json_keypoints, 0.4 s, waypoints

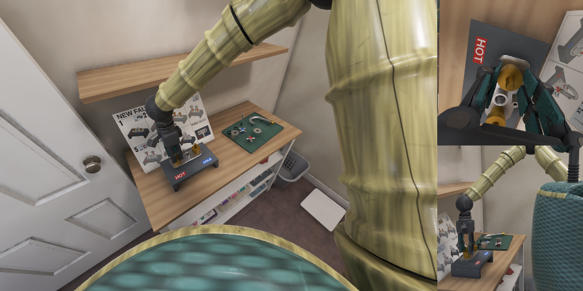R 537 216 131, 0 0 -100, 78 62 0, 36. Base. Head 3 46. Camera 131 3 615, 70 4 -72, 5 -100 0
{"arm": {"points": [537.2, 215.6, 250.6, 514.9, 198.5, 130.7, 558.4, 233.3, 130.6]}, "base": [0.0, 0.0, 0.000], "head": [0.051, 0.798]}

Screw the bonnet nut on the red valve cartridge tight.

{"arm": {"points": [537.4, 217.6, 250.4, 515.0, 221.4, 130.5, 558.8, 212.4, 130.3]}}
